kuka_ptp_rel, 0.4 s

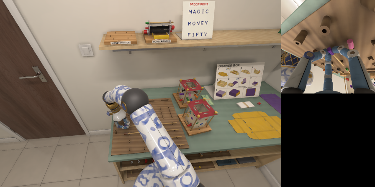R joints -32 56 4 76 -12 71 95, 471 238 834, -22 -32 -92, 60 -79 13, 6, tips 0 -6 146, 17 11 146, -6 4 145. Torso joints 534. Base. Head -2 43. Camera 23 149 1563, 73 -2 -68, -3 -100 0

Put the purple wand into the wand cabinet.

PTP_REL {A1 0.87, A2 -11.35, A3 -4.33, A4 16.85, A5 -4.04, A6 -11.23, A7 2.18}
GRIP(0.0)
